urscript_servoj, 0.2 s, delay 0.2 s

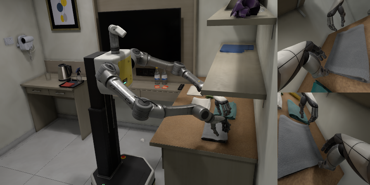R joints 59 42 -66 76 69 -28 -2, 812 -142 74, 23 12 -97, 66 71 25, 39, tips 14 23 134, 25 78 135, 7 78 135, -11 79 131. L joints 59 39 -66 77 64 -29 3, 805 112 73, 22 -13 -97, -65 72 -24, 40, tips 14 -23 134, 25 -78 135, 7 -79 135, -11 -79 132. Torso joints 745. Base. Camera 884 -1544 887, -37 86 -36, 93 37 -7
servoj([1.0212, 0.7256, -1.1485, 1.3321, 1.2026, -0.4948, -0.0316]) # right
rq_move(160) # right
set_thumb([0.014, 0.023, 0.134]) # right
set_index([0.025, 0.078, 0.135]) # right
set_middle([0.007, 0.078, 0.135]) # right
set_ring([-0.011, 0.079, 0.131]) # right
servoj([1.0233, 0.6892, -1.1590, 1.3507, 1.1169, -0.5044, 0.0485]) # left
rq_move(158) # left
set_thumb([0.014, -0.023, 0.134]) # left
set_index([0.025, -0.078, 0.135]) # left
set_middle([0.007, -0.079, 0.135]) # left
set_ring([-0.011, -0.079, 0.132]) # left
set_torso([0.745])
set_base([0.000, 0.000, 0.0000])

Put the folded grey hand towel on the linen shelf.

servoj([1.0692, 0.6590, -1.0592, 1.1153, 1.7452, -0.6570, -0.8118]) # right
set_thumb([0.014, 0.024, 0.134]) # right
set_index([0.025, 0.078, 0.136]) # right
servoj([1.0896, 0.6414, -1.1150, 1.1574, 1.7112, -0.6221, -0.7365]) # left
set_index([0.025, -0.079, 0.135]) # left
set_base([0.000, 0.000, -0.0001])
